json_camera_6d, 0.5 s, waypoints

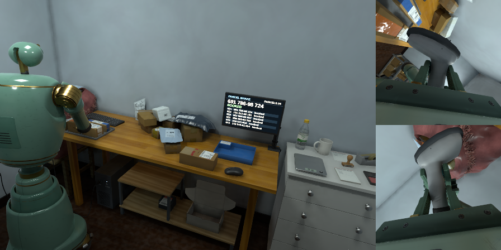R -937 -258 1780, -56 -11 82, -30 95 -8, 36. L -921 -248 1823, 95 31 -4, 31 -95 9, 39. Base. Camera 786, 6 -93 -37
{"right": {"position": [-0.937, -0.258, 1.780], "rotation": [0.769, 0.291, 0.569, -0.301, 0.950, -0.081], "gripper": 0.036}, "left": {"position": [-0.921, -0.248, 1.823], "rotation": [0.007, 0.095, 0.995, 0.308, -0.947, 0.088], "gripper": 0.039}, "base": [0.000, 0.000, 0.000]}

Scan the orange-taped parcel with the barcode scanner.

{"right": {"position": [-0.940, -0.258, 1.776], "rotation": [0.769, 0.286, 0.572, -0.295, 0.952, -0.080], "gripper": 0.026}, "left": {"position": [-0.922, -0.247, 1.820], "rotation": [0.001, 0.102, 0.995, 0.311, -0.946, 0.097], "gripper": 0.034}, "base": [0.000, 0.000, 0.000]}
